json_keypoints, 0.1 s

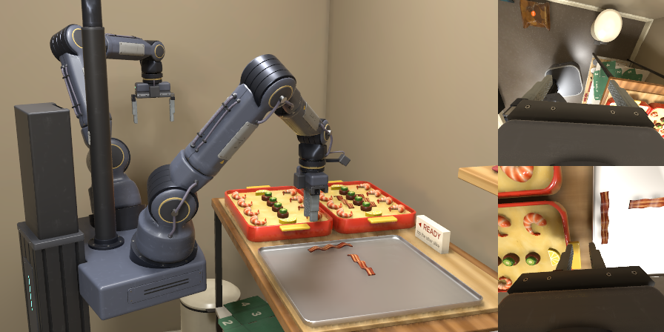R 451 -225 93, 0 0 -100, -31 -95 0, 30. L 310 432 265, 0 0 -100, 96 -27 0, 110. Base. Camera -488 -1331 601, 54 80 -25, 83 -56 0
{"right": {"points": [450.8, -225.0, 212.8, 458.7, -201.4, 92.7, 443.0, -249.2, 92.9]}, "left": {"points": [310.3, 432.2, 384.8, 373.1, 415.0, 264.9, 247.8, 449.7, 264.8]}, "base": [0.0, 0.0, 0.000]}

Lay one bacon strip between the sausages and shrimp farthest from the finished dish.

{"right": {"points": [460.8, -277.1, 200.1, 468.0, -253.3, 80.1, 453.5, -301.5, 80.2]}, "left": {"points": [310.2, 431.7, 385.1, 373.0, 414.7, 265.2, 247.7, 449.3, 265.0]}, "base": [-0.1, 0.2, 0.000]}
